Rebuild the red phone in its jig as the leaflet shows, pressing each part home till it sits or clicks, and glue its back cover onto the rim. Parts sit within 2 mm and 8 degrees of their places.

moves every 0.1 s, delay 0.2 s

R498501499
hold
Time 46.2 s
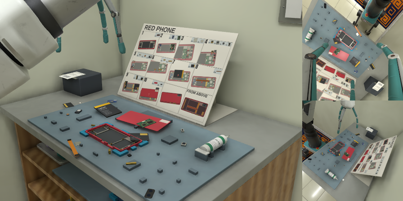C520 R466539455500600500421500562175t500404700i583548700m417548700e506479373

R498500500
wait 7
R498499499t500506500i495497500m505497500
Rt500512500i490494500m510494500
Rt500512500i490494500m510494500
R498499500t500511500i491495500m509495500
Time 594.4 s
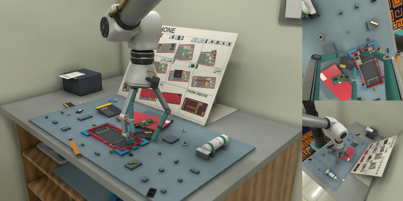C520 R495598438496600495401497511061t500465698i533519698m472524698e516478364

hold
hold
hold
hold
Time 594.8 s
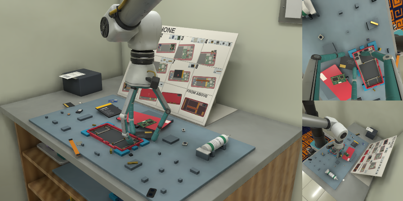C520 R495598438496600495401497511061t500465698i533519698m472524698e516478364

hold
hold
hold
hold
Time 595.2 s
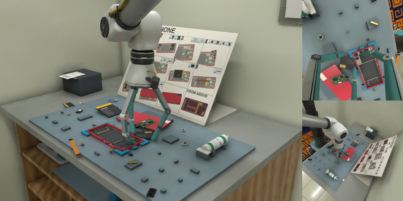C520 R495598438496600495401497511061t500465698i533519698m472524698e516478364

hold
hold
hold
hold
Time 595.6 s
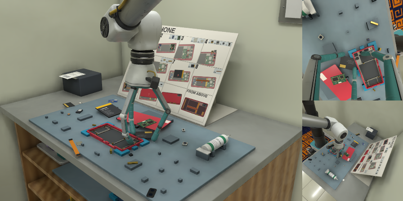C520 R495598438496600495401497511061t500465698i533519698m472524698e516478364

hold
hold
hold
hold
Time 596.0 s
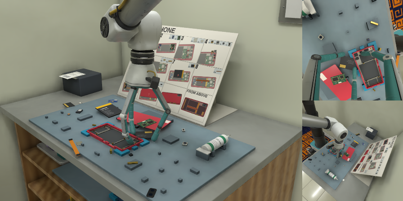C520 R495598438496600495401497511061t500465698i533519698m472524698e516478364

hold
hold
hold
hold
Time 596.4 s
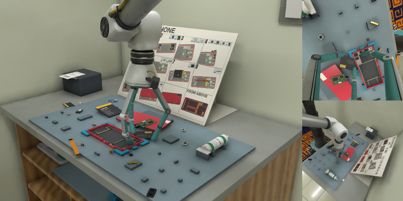C520 R495598438496600495401497511061t500465698i533519698m472524698e516478364

hold
hold
hold
hold
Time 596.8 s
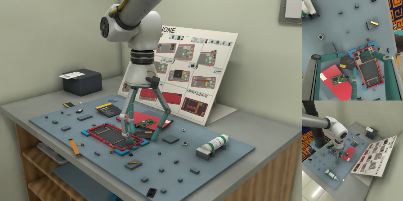C520 R495598438496600495401497511061t500465698i533519698m472524698e516478365

hold
hold
hold
hold
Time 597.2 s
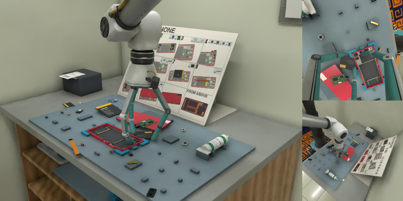C520 R495598438496600495401497511061t500465698i533519698m472524698e516478365

hold
hold
hold
hold
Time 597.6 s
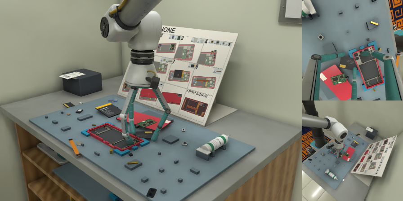C520 R495598438496600495401497511061t500465698i533519698m472524698e516478365

hold
hold
hold
hold
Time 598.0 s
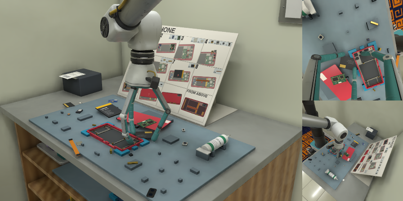C520 R495598438496600495401497511061t500465698i533519698m472524698e516478365

hold
hold
hold
hold
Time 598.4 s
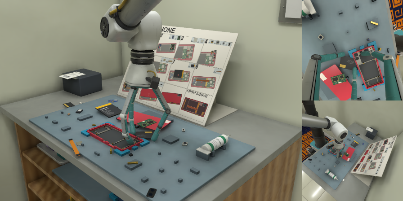C520 R495598438496600495401497511061t500465698i533519698m472524698e516478365

hold
hold
hold
hold
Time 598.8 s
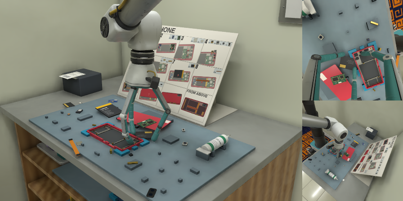C520 R495598438496600495401497511061t500465698i533519698m472524698e516478365

hold
hold
hold
hold
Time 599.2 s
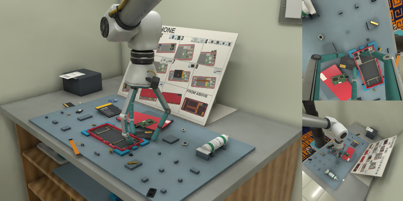C520 R495598438496600495401497511061t500465698i533519698m472524698e516478365

hold
hold
hold
hold
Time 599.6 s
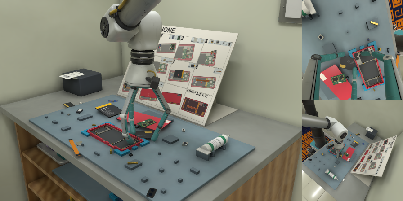C520 R495598438496600495401497511061t500465698i533519698m472524698e516478365

hold
hold
hold
hold
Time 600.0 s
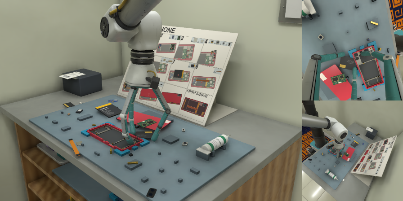C520 R495598438496600495401497511061t500465698i533519698m472524698e516478365

hold
hold
hold
hold
